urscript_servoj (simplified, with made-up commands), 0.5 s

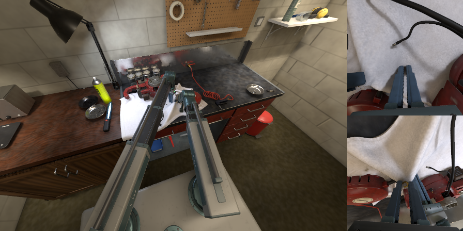R joints 12 32 32 12 -52 11, 658 -264 97, 64 3 -77, 34 88 32, 14. L joints -31 184 204 0 -90 -24, 729 -236 42, 0 0 -100, 82 57 0, 5. Torso joints 692. Camera 35 -26 737, 60 -20 -77, -32 -95 0
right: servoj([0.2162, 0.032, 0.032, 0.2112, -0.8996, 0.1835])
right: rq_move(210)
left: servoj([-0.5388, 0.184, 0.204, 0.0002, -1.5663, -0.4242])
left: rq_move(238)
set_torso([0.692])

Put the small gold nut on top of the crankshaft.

right: servoj([0.2157, 0.031, 0.031, 0.2116, -0.8972, 0.1832])
right: rq_move(230)
left: servoj([-0.5388, 0.184, 0.204, 0.0001, -1.5652, -0.4239])
left: rq_move(230)
